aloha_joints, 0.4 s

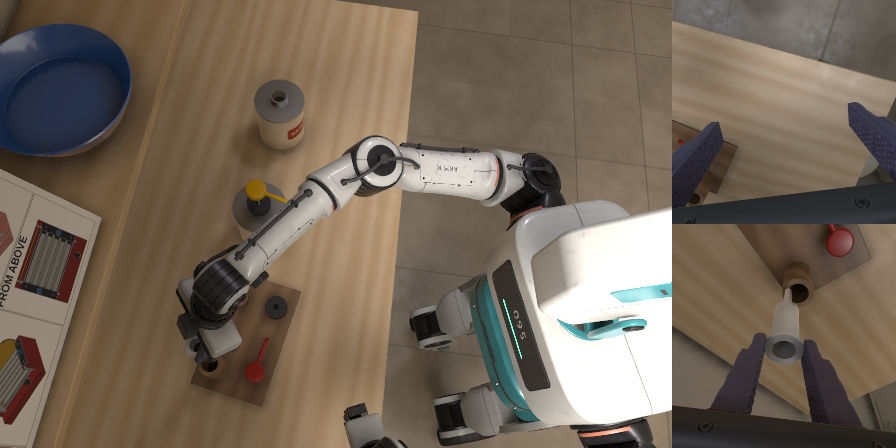R joints 110 10 -105 48 106 -76 17, 678 -88 227, 32 11 -94, -33 94 0, 37. L joints 124 35 -97 95 119 -100 66, 431 153 287, 0 0 -100, -8 100 0, 128. Torso joints 375. Base. Camera 510 95 1217, -11 -34 -93, -98 20 5
[2.160, 0.605, -1.695, 1.657, 2.070, -1.739, 1.150, 1.00, 1.912, 0.181, -1.832, 0.837, 1.846, -1.321, 0.297, 0.29, 0.375, 0.000, 0.000, 0.000]

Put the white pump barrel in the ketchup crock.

[2.160, 0.605, -1.695, 1.658, 2.069, -1.738, 1.151, 1.00, 1.971, 0.398, -1.878, 0.974, 1.865, -1.325, 0.257, 0.00, 0.376, 0.000, 0.000, 0.000]
